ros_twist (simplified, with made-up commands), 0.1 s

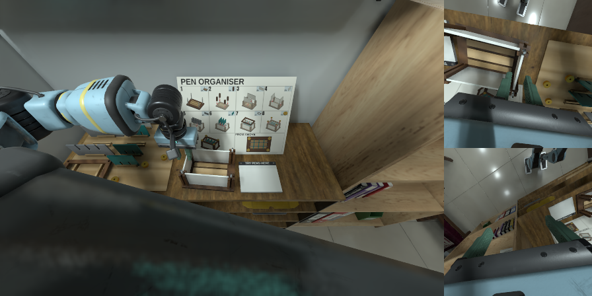R 290 -321 360, 0 0 -100, 0 100 0, 110. L 384 216 113, 0 0 -100, -18 98 0, 26. Base. Head 15 53. Camera 140 19 543, 58 15 -80, 26 -97 0

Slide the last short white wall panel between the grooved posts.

right_twist: {linear: {x: 0.000, y: 0.000, z: 0.000}, angular: {x: 0.00, y: 0.00, z: 0.00}}
right_gripper: {position: 0.110}
left_twist: {linear: {x: 0.046, y: 0.093, z: 0.082}, angular: {x: -0.04, y: -0.05, z: 0.50}}
left_gripper: {position: 0.028}
cmd_vel: {linear: {x: 0.000, y: 0.000}, angular: {z: 0.00}}
head: {pan: 0.00, tilt: 0.00}
